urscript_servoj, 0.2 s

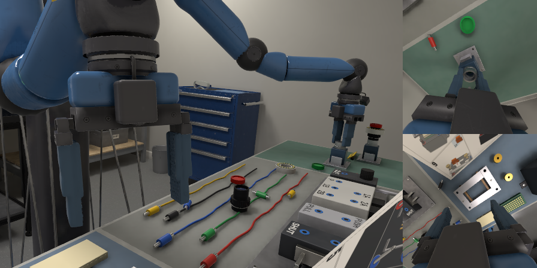R joints 10 11 112 0 -114 17, 496 -289 143, 14 -2 -99, -46 -89 -4, 94. L joints 34 42 50 0 -92 -161, 566 549 82, 0 0 -100, -81 59 0, 31. Torso joints 772. Base. Camera 701 -483 273, -54 82 -21, 83 56 7
servoj([0.1769, 0.1835, 1.9494, 0.0025, -1.9904, 0.3039]) # right
rq_move(0) # right
servoj([0.6004, 0.7318, 0.8747, -0.0039, -1.6045, -2.8043]) # left
rq_move(171) # left
set_torso([0.772])
set_base([0.000, 0.000, 0.0000])

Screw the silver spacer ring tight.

servoj([0.5995, 0.7320, 0.8728, -0.0040, -1.6047, -2.4021]) # left
rq_move(141) # left
set_base([0.000, 0.000, 0.0003])
